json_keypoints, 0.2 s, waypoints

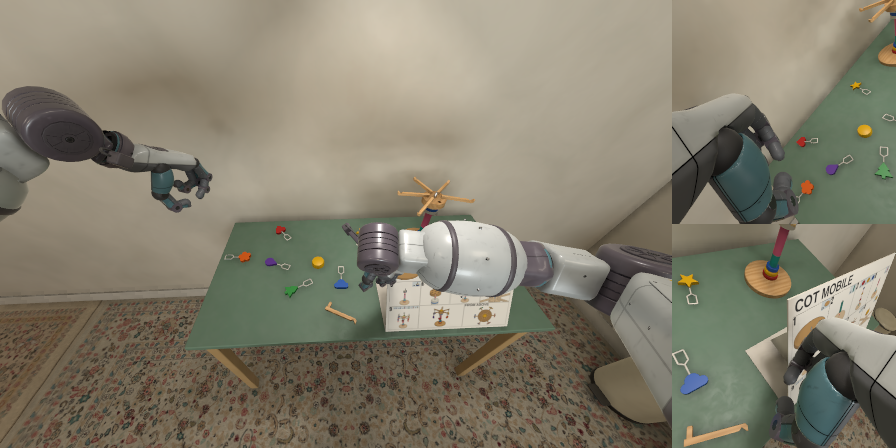R 511 -129 205, -4 27 -96, 45 -86 -26, 8, tips 24 38 133, 26 78 135, 9 54 92. L 619 332 445, 1 1 -100, -92 39 0, 8, tips 24 -38 133, 26 -78 135, 9 -54 92. Base. Head -2 43. Camera 161 -3 788, 73 -3 -69, -4 -100 0
{"right": {"points": [515.6, -160.8, 320.5, 504.9, -116.8, 208.5, 517.4, -140.4, 201.4], "thumb": [24.1, 38.0, 133.2], "index": [26.1, 78.2, 135.4], "middle": [8.9, 53.9, 92.4]}, "left": {"points": [617.8, 330.7, 565.3, 605.8, 337.0, 445.2, 631.2, 326.3, 445.3], "thumb": [23.9, -38.1, 133.0], "index": [26.4, -78.2, 135.2], "middle": [8.6, -53.8, 92.5]}, "base": [0.0, 0.0, 0.000], "head": [-0.042, 0.756]}

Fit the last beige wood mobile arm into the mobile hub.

{"right": {"points": [494.7, -128.0, 269.0, 488.1, -96.8, 152.5, 505.4, -118.5, 149.0], "thumb": [24.3, 37.7, 133.2], "index": [25.8, 78.1, 135.4], "middle": [8.9, 54.0, 92.2]}, "left": {"points": [617.6, 330.3, 565.5, 605.8, 336.5, 445.5, 631.0, 325.8, 445.6], "thumb": [23.9, -38.2, 133.0], "index": [26.4, -78.1, 135.3], "middle": [8.6, -53.8, 92.6]}, "base": [0.0, -0.1, 0.000]}
